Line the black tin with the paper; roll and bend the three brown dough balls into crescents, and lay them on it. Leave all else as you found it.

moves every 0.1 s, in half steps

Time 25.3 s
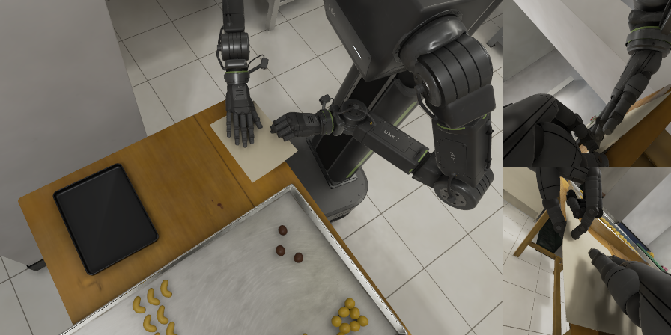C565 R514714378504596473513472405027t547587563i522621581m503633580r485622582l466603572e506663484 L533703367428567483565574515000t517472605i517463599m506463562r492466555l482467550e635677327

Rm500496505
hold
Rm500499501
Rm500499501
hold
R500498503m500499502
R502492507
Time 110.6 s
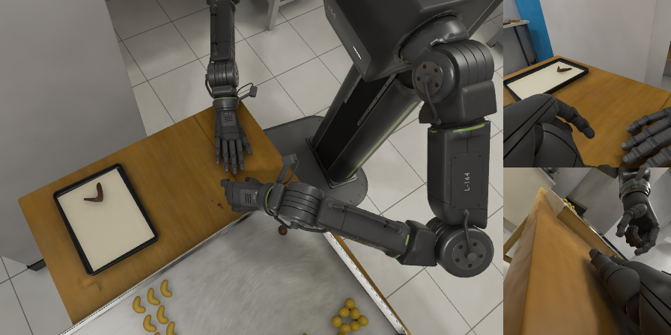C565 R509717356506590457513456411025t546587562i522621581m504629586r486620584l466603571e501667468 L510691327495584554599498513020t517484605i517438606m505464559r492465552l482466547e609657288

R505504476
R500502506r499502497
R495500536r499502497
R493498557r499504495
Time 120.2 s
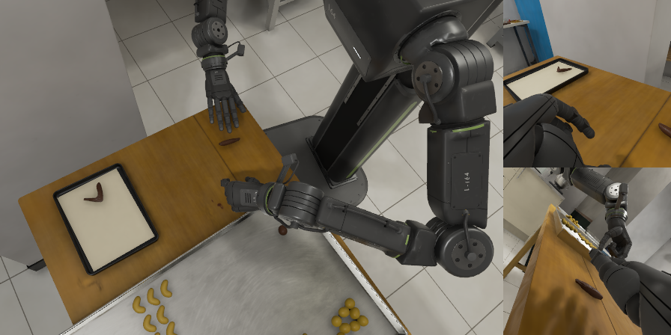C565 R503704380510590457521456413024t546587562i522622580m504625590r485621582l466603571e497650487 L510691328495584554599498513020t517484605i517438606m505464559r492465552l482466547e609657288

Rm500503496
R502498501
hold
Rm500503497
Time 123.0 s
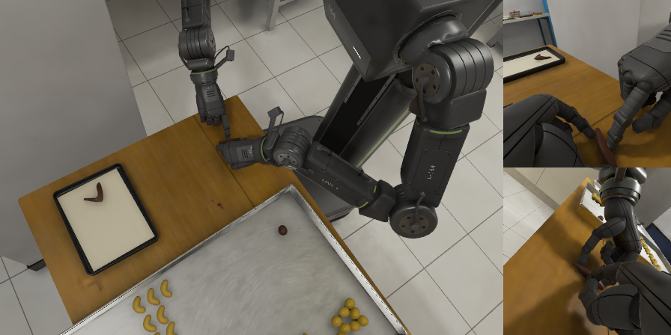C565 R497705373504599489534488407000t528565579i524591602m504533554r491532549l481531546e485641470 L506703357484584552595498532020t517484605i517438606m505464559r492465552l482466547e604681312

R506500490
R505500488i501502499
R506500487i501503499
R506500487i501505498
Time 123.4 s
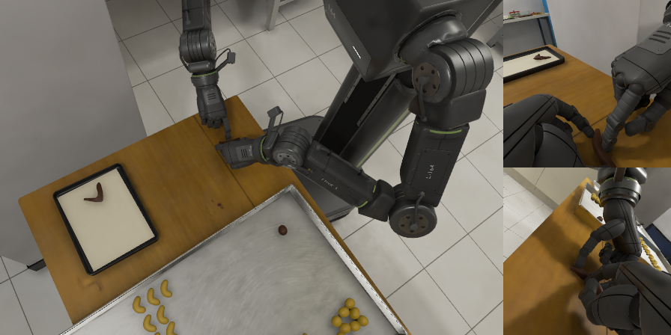C565 R498705371504599488534488407000t528565579i524588603m504533554r491532549l481531546e485641468 L506704357484584552595498532021t516484605i518438605m505464559r492465552l482466547e604681312

R506500487 Li500500501
R506500490i500507498
R505500491i500509497
Ri500510497
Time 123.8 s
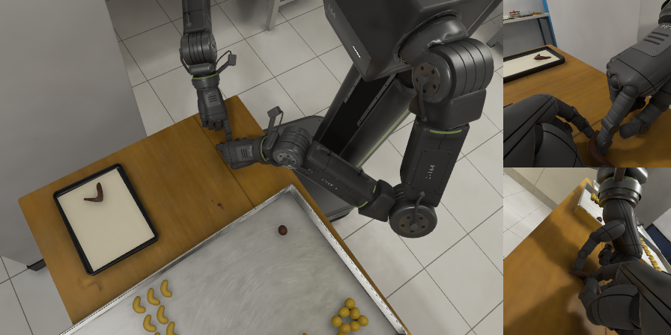C565 R498705370504599488534488407000t528565579i524588604m504533554r491532549l481531546e485642466 L506703357484584552595498532021t516484604i518438606m505464559r492465552l482466547e604681312

Ri501510496
Ri501511496
Ri500510496
Ri500509496
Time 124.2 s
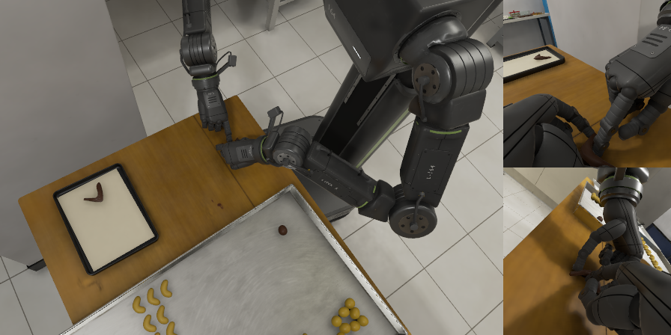C565 R498705370504599489534488407000t528565579i524593602m504533554r491532549l481531546e485642466 L506703357484584552595498532021t516484604i518438606m505464559r492465552l482466547e604681312

Ri500508496
hold
Ri500506496
Ri500505497
hold
Ri500504498 Lt501497500i500504500
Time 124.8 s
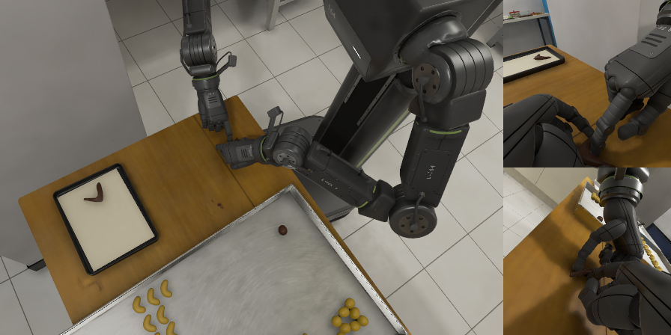C565 R498705370504599489534488407000t528565579i524595600m504533554r491532549l481531546e485642466 L506703357484584552595498532021t516484604i518438606m505464559r492465552l482466547e604681312

Ri500503499
hold
Ri500502499
Ri500502499
Ri500502500
Ri500502500
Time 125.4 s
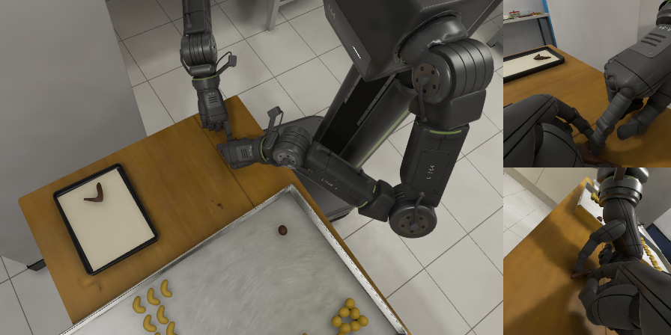C565 R498705370504599489534488407000t528565579i524594601m504533554r491532549l481531546e485642466 L506703357484584552595498532017t516482605i518441606m505464559r492465552l482466547e604681312

Ri500501500
hold
Ri500501499 Li500501499
Ri500501499 Li500502499
hold
Ri500501500 Lt501498500i500501500
Ri499500500
R502498504
R501498508 Lt500499500
R497498516i501500500
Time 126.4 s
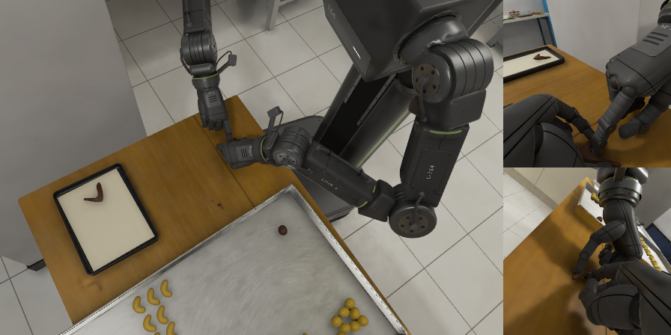C565 R498705370504599488534488407000t528565579i523593601m504533554r491532549l481531546e485642466 L506704357484584552595498532017t517482605i518441605m505464559r492465552l482466547e604681312

R493498523
R491496529 L502496501
R490490533 L502492501
R490482536i500499500 L502484501
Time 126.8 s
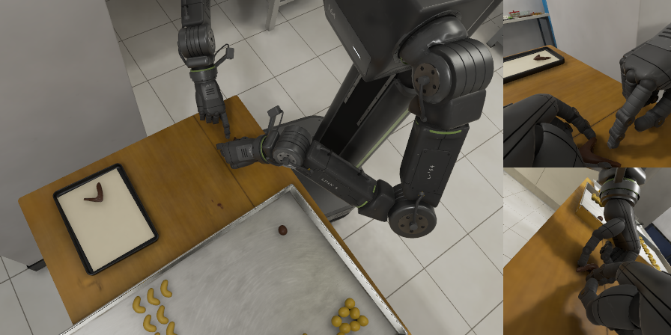C565 R496704375504599488534488407000t528565579i524593602m504533554r491532549l481531546e486641471 L506703357484584552595498532017t517482605i518441605m505464559r492465552l482466547e604681312

R490474536 L502474501
R491472532 L503470500
R493474526 L501474498
R496482517 L500480500
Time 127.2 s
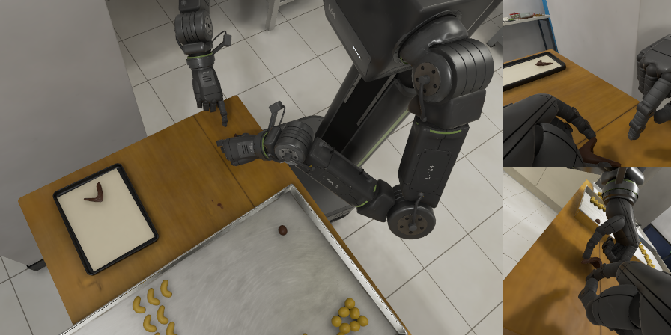C565 R495699381504599488534488407000t528565579i524592602m504533554r491532549l481531546e487638477 L506698357484584552595498532017t517482605i518441605m505464559r492465552l482466547e603681311

R498490509
hold
R502498501
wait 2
R512502505491506498500e507500514 L491496492
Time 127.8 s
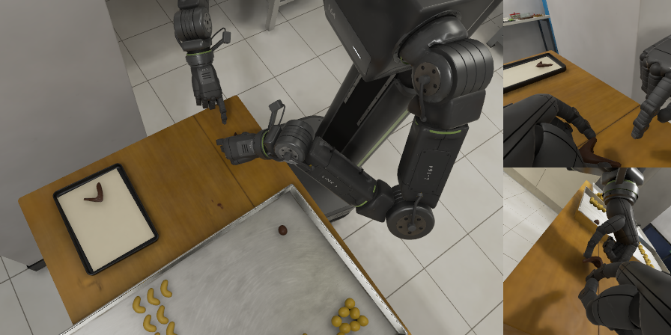C565 R494699381504599488534488407000t528565579i524592602m504533554r491532549l481531546e487637478 L506698357484584552595498532017t517482605i518441605m505464559r492465552l482466547e602681311

R524506513481512494500 L476490482
R540512521468522491500 L454482465
R550516531458528487500 L434478453500498500500
R549514529458526490500 L417478441498494499500
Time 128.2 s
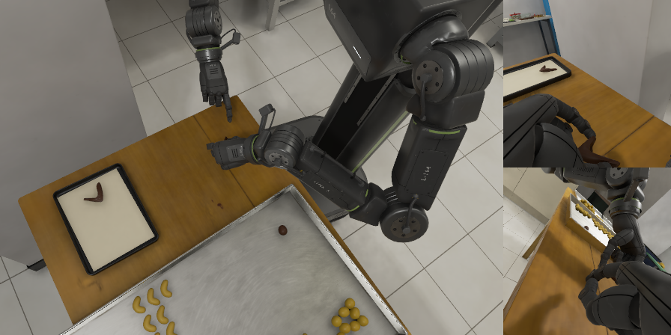C565 R500700384506596472522471407000t528565579i524592602m504533554r491532549l481531546e492640487 L499695352484584552595498532017t517482605i518441605m505464559r492465552l482466547e596679309

R540510524467522492500 L404482430497490500500
R525506514480512496500 L394488424496484499500
R514504505491506498500 L387492417496480499500
R506500500 L382496416496478499500
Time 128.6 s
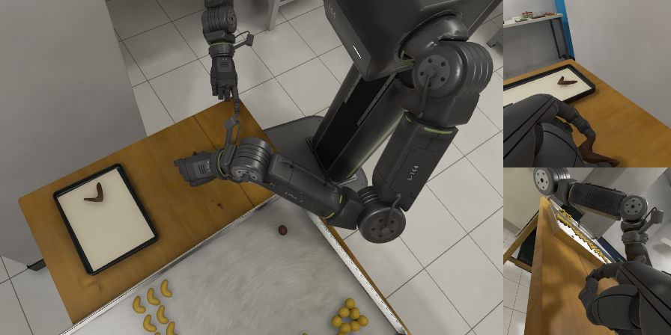C565 R505702387506590457512457411000t528565579i524592602m504533554r491532549l481531546e498642493 L481693339481585549592497540017t517482605i518441605m505464559r492465552l482466547e581677308

L381496415494476500500
L382498416493474499500
L385498416493476499500
L391504421494478498500
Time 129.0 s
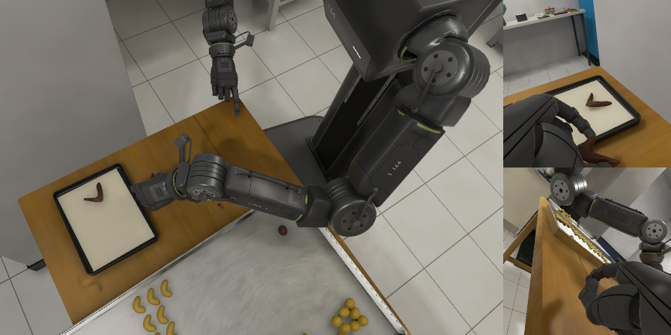C565 R505702387506590457512457411000t528565579i524592602m504533554r491532549l481531546e498642493 L459693324476587544585497552017t517482605i518441605m505464559r492465552l482466547e563672310

L400512429496482499500
L418522442
L437530453
L459534467497496503500
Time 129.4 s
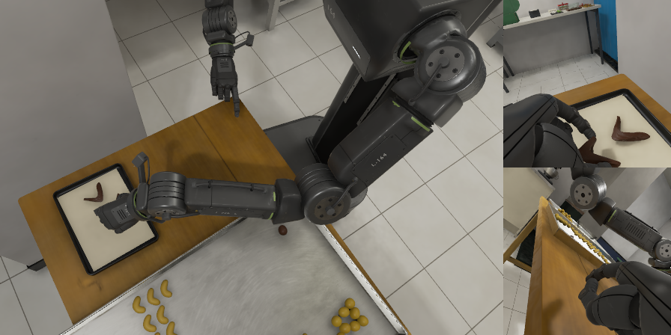C565 R505702387506590457512457411000t528565579i524592602m504533554r491532549l481531546e498642493 L443696312474587542581496558017t517482605i518441605m505464559r492465552l482466547e549664314

L477532480
L491526489
L497516497
L500508500
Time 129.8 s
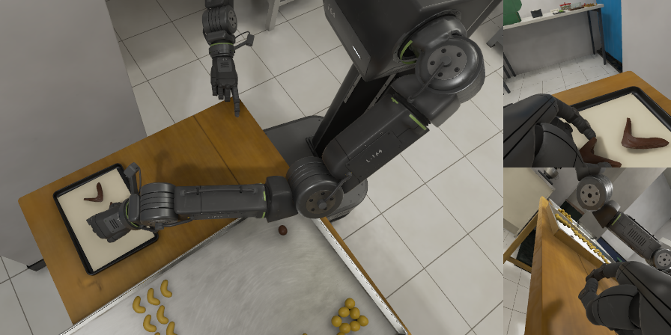C565 R505702387506590457512457411000t528565579i524592602m504533554r491532549l481531546e498642493 L440701310473587541581498559017t517482605i518441605m505464559r492465552l482466547e546663316

hold
hold
hold
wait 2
R504500498 L504498498
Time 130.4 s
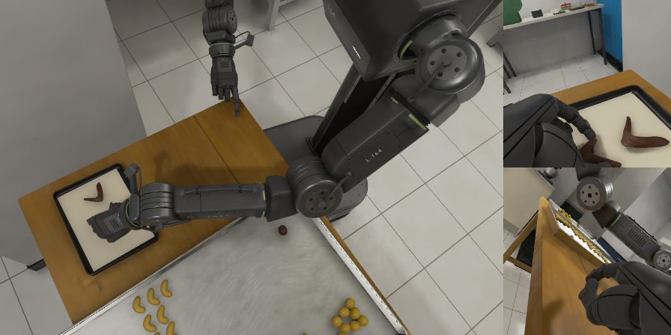C565 R505702387506590457512457411000t528565579i524592602m504533554r491532549l481531546e498642493 L440702310473587540581498559017t517482605i518441605m505464559r492465552l482466547e546663316

R505500497
hold
hold
hold
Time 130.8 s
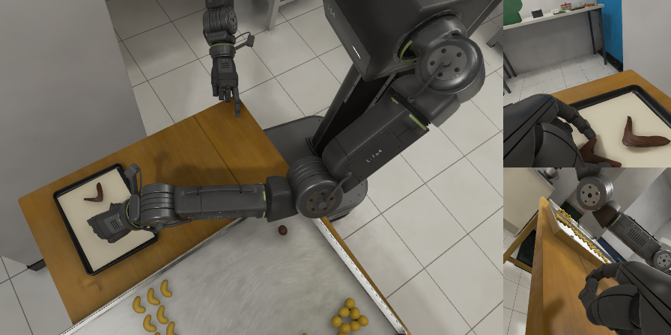C565 R505702386506590457512457411000t528565579i524592602m504533554r491532549l481531546e498643493 L440702310473587540581498559017t517482605i518441605m505464559r492465552l482466547e546663316

Lt495504500i495496500m500500503r500501503l501501502
L503498500t495507500i494491500
Lt495507500l500501502
Lt499504500i498496500
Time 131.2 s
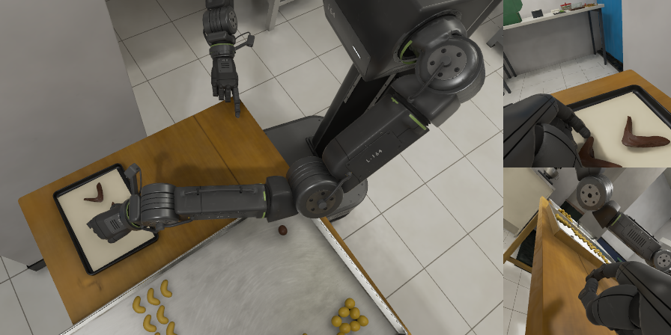C565 R505702386506590457512457411000t528565579i524592602m504533554r491532549l481531546e498643493 L440702310473587540581498559027t512488605i512433605m505464562r492466555l482467549e546663316

Lt500501500l500500501
Li501501500
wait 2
L503496500
L504492498
L508484494
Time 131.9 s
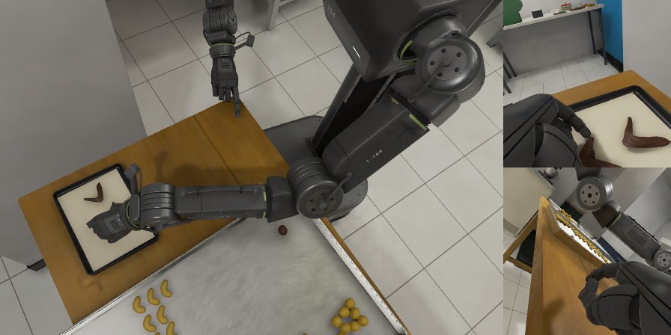C565 R505702386506590457512457411000t528565579i524592602m504533554r491532549l481531546e498643493 L440701309473587540581498559027t512488605i513434605m505464562r492466555l482467550e546663316

L511472488
L517458483
L528442480
L547436477
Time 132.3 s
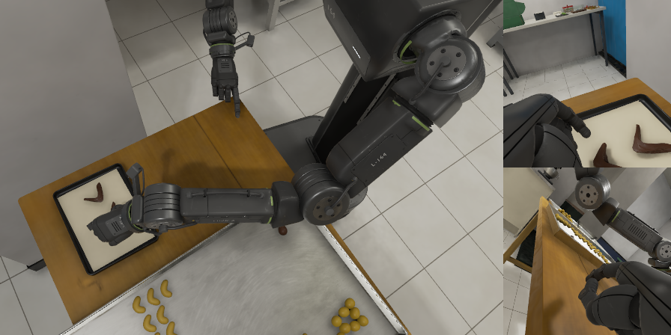C565 R505702386506590457512457411000t528565579i524592602m504533554r491532549l481531546e498643493 L443693306472587540580498559027t512488605i513434605m505464562r492466555l482467550e549663312

L578448478503498503500e570518450
L609466481506498502500
L636484484506496502500
R503498500500500500500 L649492487507496504500
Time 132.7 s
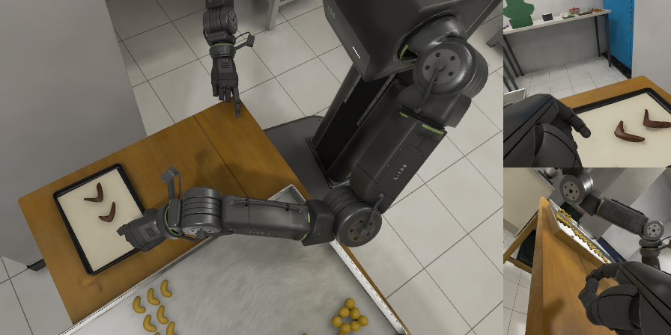C565 R505702386506590457512457411000t528565579i524592602m504533554r491532549l481531546e498643493 L462688303470586541579498561027t512488605i513434605m505464562r492466555l482467550e565667303

L657498488506496505500
L658500489507496504500
L658500489507496504500
L655500489507496504500
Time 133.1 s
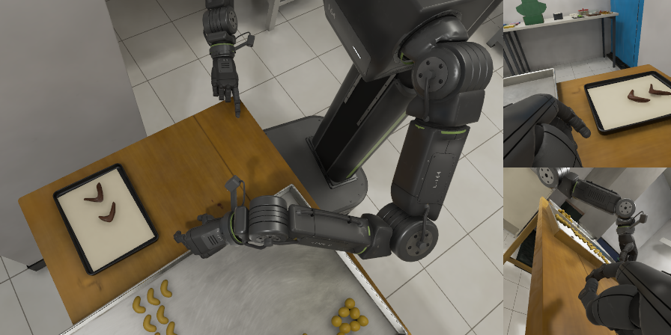C565 R505702386506590457512457411000t528565579i524592602m504533554r491532549l481531546e498643493 L489688300465583543577499564027t512488605i513434605m505464562r492466555l482467550e593670297

L655498489507496504500
L655498489507496504500
L654498491507498504500
L645498491506498502500
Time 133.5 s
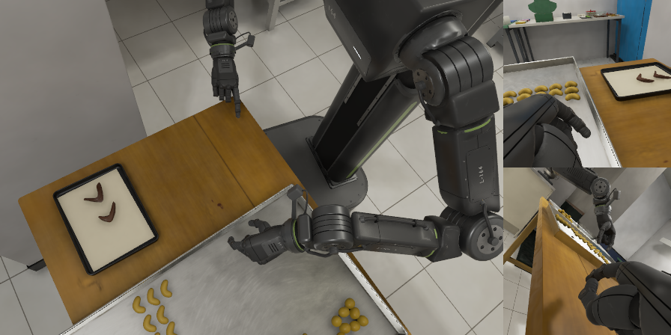C565 R505702386506590457512457411000t528565579i524592602m504533554r491532549l481531546e498643493 L516687298462580546575498566027t512488605i513434605m505464562r492466555l482467550e622662297

L620498493506498502500
L590498494503498503500
L552500495502498501500
hold
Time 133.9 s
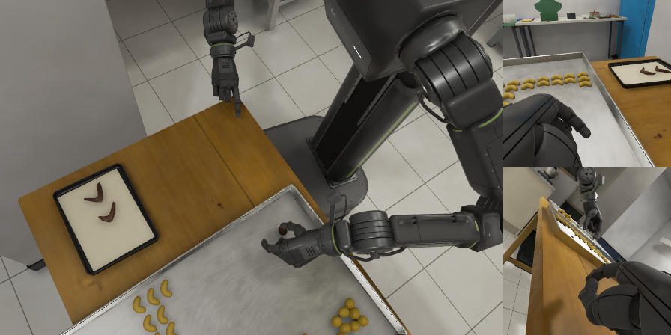C565 R505702386506590457512457411000t528565579i524592602m504533554r491532549l481531546e498643493 L530687297460579547574498567027t512488605i513434605m505464562r492466555l482467550e640656303

hold
hold
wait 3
L503500503
L502500504
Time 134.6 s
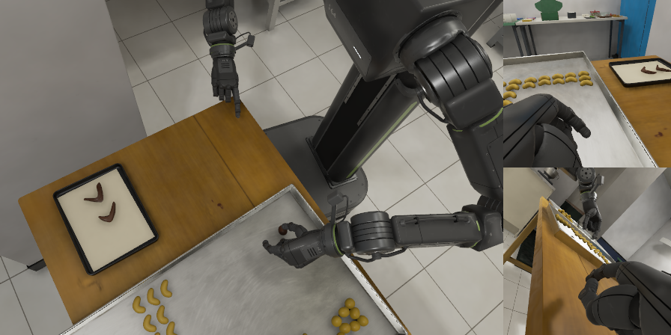C565 R505702386506590457512457411000t528565579i524592602m504533554r491532549l481531546e498643493 L531687297460579547574498567027t512488605i513434605m505464562r492466555l482467550e640655304

hold
hold
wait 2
Rt504502500i500505498m500499505r500499501
Rt512508497i499513494m500504528r500498515l501499503
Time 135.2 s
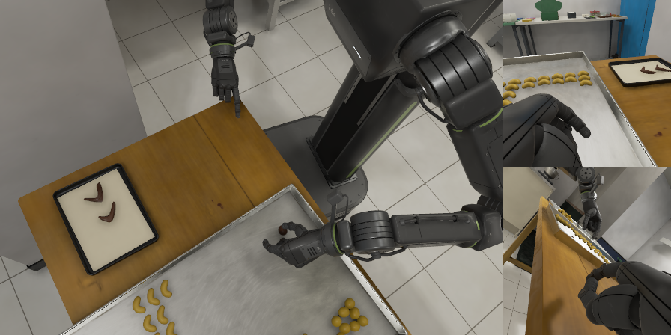C565 R505702386506590457512457411000t530566580i524595601m504532557r491531550l481531546e498643493 L531687298460579547574498567027t512488605i513434605m505464562r492466555l482467550e640655304

Rt517514492i499523485m499538551r498518545l498505527
Rt515517486i498522483m499588533r494565547l489533542
Rt508516483i499515487m499591504r494591516l486566527
Rt501510488i499507492l488568500
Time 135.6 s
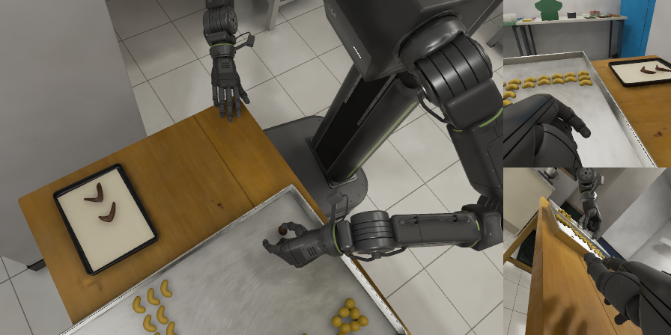C565 R505702386506590457512457411021t548585565i523619583m503618597r486602597l472576588e498643493 L531687298460579547574498567027t512488605i513434605m505464562r492466555l482467550e640655304

Rt498506493l491542485
Rt499501500m500505494r500510491
Rm500502497l499504495 L502500501t501497500i500503500
L508506507t501495500i500505500
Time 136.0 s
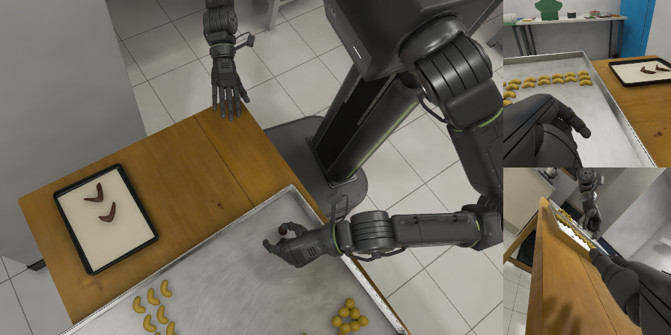C565 R505702386506590457512457411024t547587563i522620581m503628586r485622582l467602573e498643493 L531687298460579547574498567025t513487605i513435605m505464562r492466555l482467550e640655304

L515514513t500495500
Rt501500500i500500501r500501499 L526526525t500496499i500504499
L533536532t501485497i502514497m500500499r500500499l500500498
L533542529t500496500i500503500m500500501r499500500l500499500
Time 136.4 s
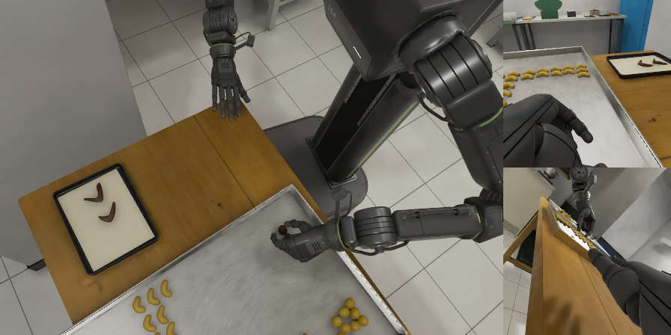C565 R505702386506590457512457411025t548587563i522620582m503628586r485623581l467602574e498643493 L535692302460579547574498567010t513477603i514445604m505464561r492466555l482467549e644657309

L524542521t501489498i501510498m500500499r500500499l500500499
Rt499501500r500500499 L514538512t499507501i498493501m500500501r500500501l500500501
Ri500500499 L506536505i499494501
L503528503
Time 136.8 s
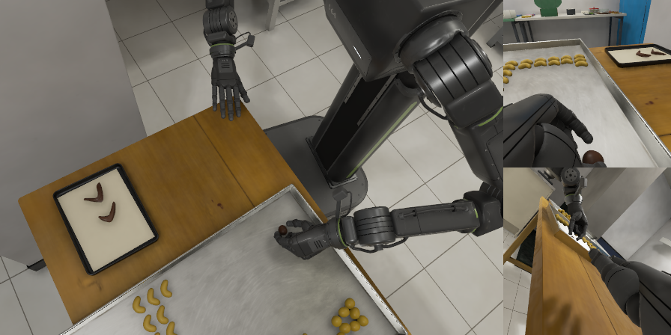C565 R505702386506590457512457411024t547587563i522620582m503628586r486621583l467602574e498643493 L537699304460579547574498567015t513480604i513441605m505464562r492466555l482467550e646658313

Rr500501499 L502520501
Rr500501499 L502512501
hold
Rr500502498
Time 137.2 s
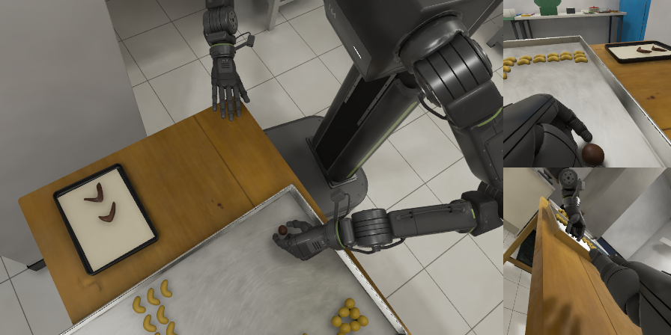C565 R505702386506590457512457411025t547587563i522620581m503628586r485622582l467602574e498643493 L537702304460579547574498567018t512482604i513440605m505464562r492466556l482467550e646659313

Ri500500501 L502498501
hold
hold
hold
Lt501495500i500504500
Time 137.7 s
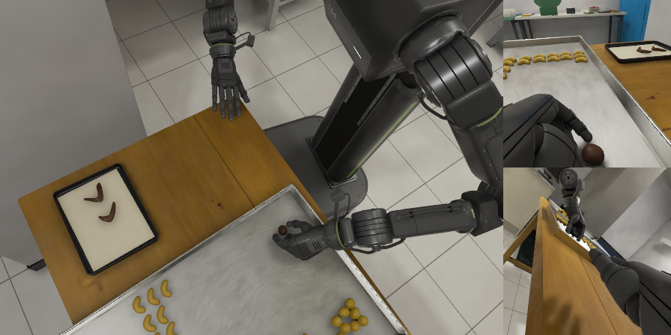C565 R505702386506590457512457411025t547587563i522620582m503628586r486622581l467602574e498643493 L537702304460579547574498567018t512482604i513440605m505464562r492466556l482467550e646659313

Ri500500499
Lt500495500i500505500
Lt500501500i500501500
Lt500498500i500503500m500500499r500500499l500500499
Lt500499500i500502500m500499500r499500500l501500500
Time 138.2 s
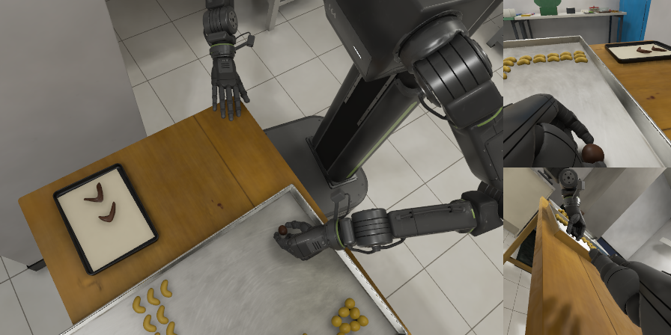C565 R505702386506590457512457411025t547587563i522620581m503628586r486622581l467602574e498643493 L537702304460579547574498567011t513478604i513445605m505464562r492466555l482467550e646659313

Ri500500501 Lt500497499i500503499r500500499
Li500503499m500500499l500500499
Lt500497500m500500498r500499498
Lt500498500l500500498
Lm500500498
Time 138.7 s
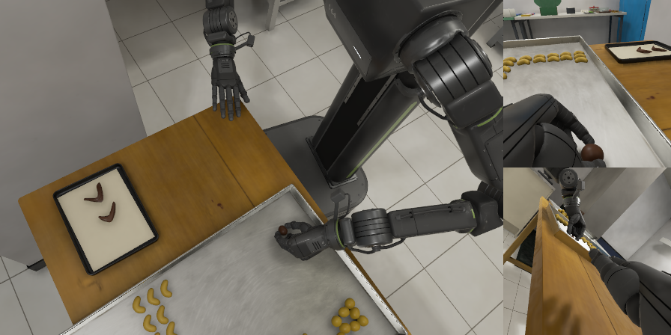C565 R505702386506590457512457411025t547587563i522620582m503628586r486622581l467602573e498643493 L537702304460579547574498567008t513476604i513447605m505463560r491466553l482467548e646659313

Ri500500499 Lr500500499
hold
hold
R502502501 L502482501
R502506501 L500464503
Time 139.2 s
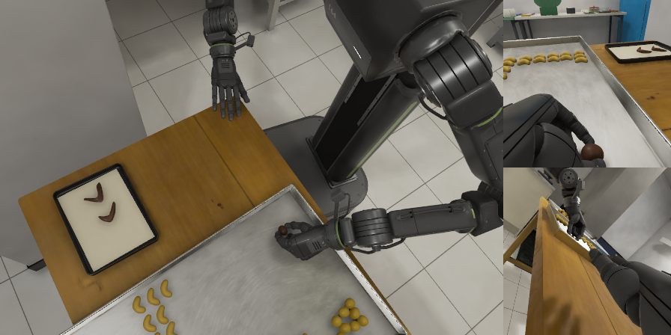C565 R505702386506590457512457411025t547587563i522620581m503628586r486622581l467602573e498643493 L537701304460579547574498567008t513475604i513447605m506463559r492466553l482467548e646659313

R502510501 L495444512500506500500
R500516500i500500501 L483434528498516499500
R500518500e503512497 L457442561496536499500
R500520503e507516498 L434460594494554498500
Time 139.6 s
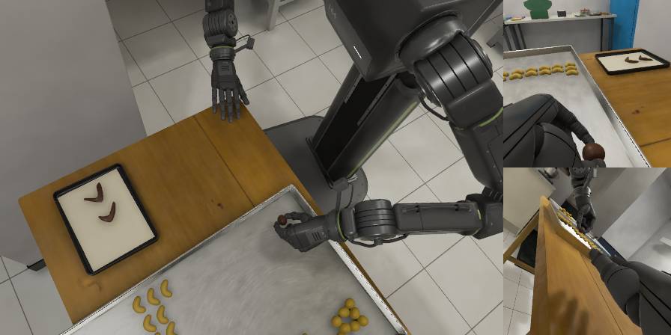C565 R505705386506590457512457411025t547587563i522621581m503628586r486622581l467602573e498644492 L534691308465580549580498560008t513475604i513447605m506463559r492466553l482467548e643656308

R500520503 L417480616491568498500
R500520503 L415492625491570498500e361514419
R502520501i500500499 L419508620491560498500e360548460
R502518501 L426520613494546498500e371574502
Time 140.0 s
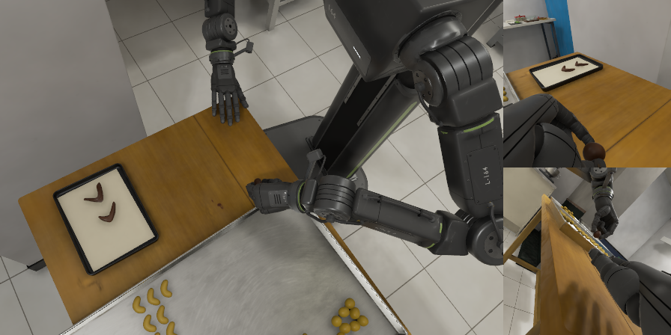C565 R505708386506590457512457411025t547587563i522620582m503628586r486622581l467602573e499647492 L520690329487583555597498525007t513475604i513447605m506463559r492466553l482467548e622658294

R502514501 L435534602496528499500e393582531
R502510501 L442544590e417580550
R502506501 L455548573e444566552
L468544552502502501500e463548545
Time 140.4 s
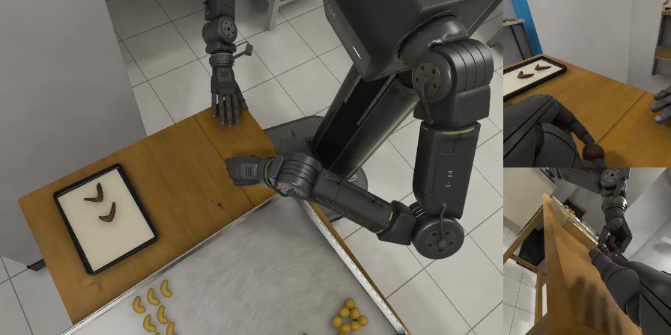C565 R505711386506590457512457411025t547587563i522620581m503628586r486622581l467602573e500649492 L510697345495584554599498513007t513475604i513447605m506463559r492466553l482467548e606672300

Ri500500501 L482534530
L494524513
hold
hold
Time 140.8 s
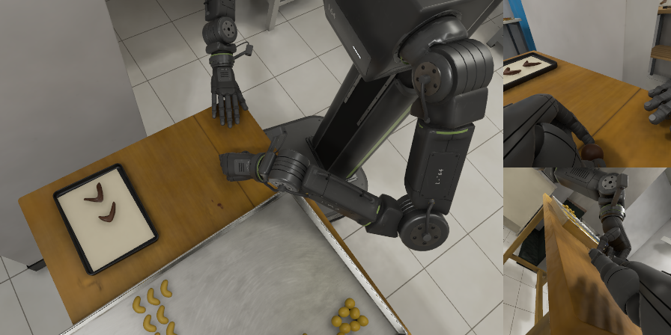C565 R505711386506590457512457411025t547587563i522620582m503628586r486622581l467602573e501649492 L508702349495583555599498512007t513475604i513447605m506463559r492466553l482467548e604675304

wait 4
R500498500 L501500498
hold
hold
hold
Lt501504501i500499500
hold
hold
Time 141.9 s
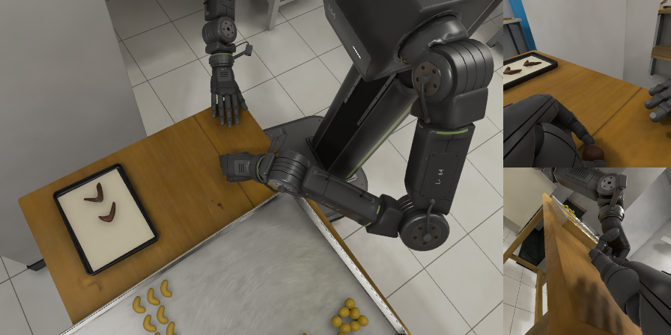C565 R505711386506590457512457411025t547587563i522620582m503628586r486622581l467602573e501649492 L508702348495584555599498513010t513478605i513447605m506463559r492466553l482467548e604675304

Lt501503500
Lt501503500i500499500
hold
R502498501499498502500 Lt501503500
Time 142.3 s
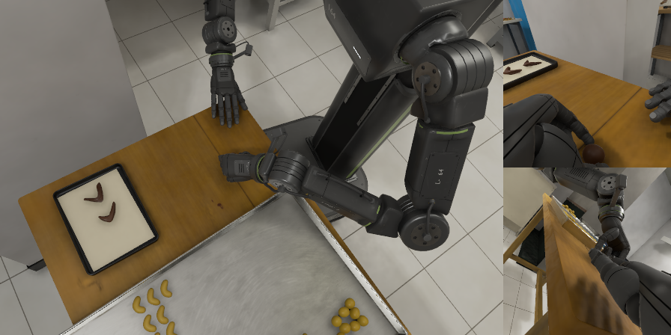C565 R505711386506590457512457411025t547587563i522620582m503628586r486622581l467602573e501649492 L508702348495584555599498513014t515481605i513446605m506463559r492466553l482467548e604675304

Lt501503500
R502500501 Li500499500
R502500501500500500500 Lt501502500
Lt501501500
Li500499500
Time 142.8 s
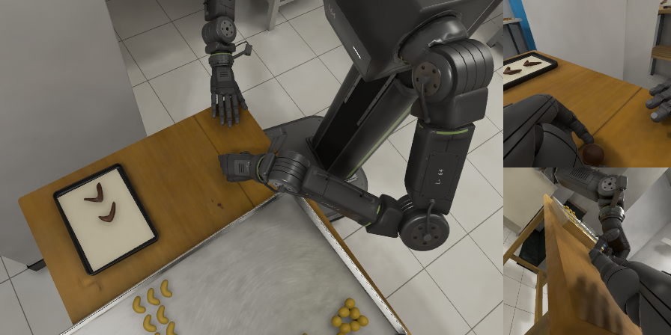C565 R505711387506590457513456411025t547587563i522620582m503628586r486622581l467602573e501650492 L508702348495584555599498513017t516484605i513445605m505463559r492466553l482467548e604675304

Lt501500500
L502496501t501500500i504493501
L503486500
R501498498 L503476497
R502498491 L504462480
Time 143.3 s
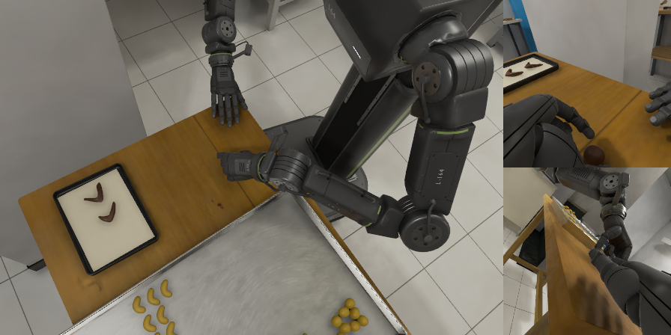C565 R505711386506590457513456411025t547587563i522620582m503628586r486622581l467602573e501650492 L508699348495584555599498513021t517484605i517438606m505463559r492466553l482467548e604675303

R503498481 L507454458498500499500
R507500464 L512458425
R509500450e476510455 L514466401
R509498450i500500499e490524462 L513476406
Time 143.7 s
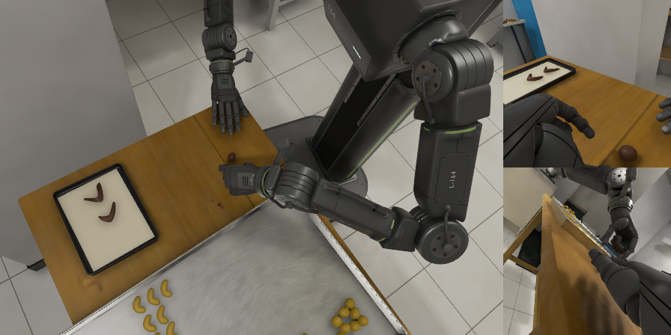C565 R505711380506590457513456411025t547587563i522620582m503628586r486622581l467602573e497650487 L509693335495584554599497513021t517484605i517438606m505463559r492466553l482467548e606668296

R507496461500502500500e505532476 L512482425
R504498480e508524488 L507490458
R502498491e505514494
Re501504498
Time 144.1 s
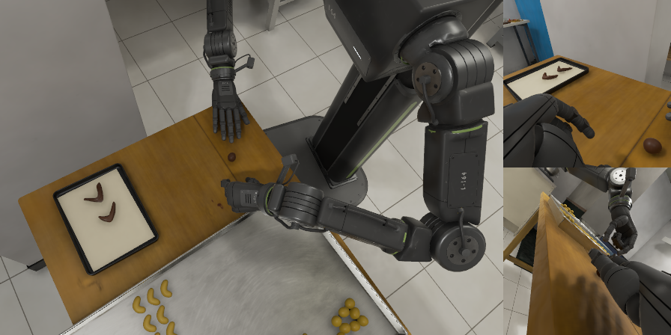C565 R506711376506590457512456411025t547587563i522620581m503628586r486622581l467602573e498654484 L511691327495584554599497513021t517484605i517438606m505463559r492466553l482467548e609662292

L502498501
hold
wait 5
R503500487
R504500471
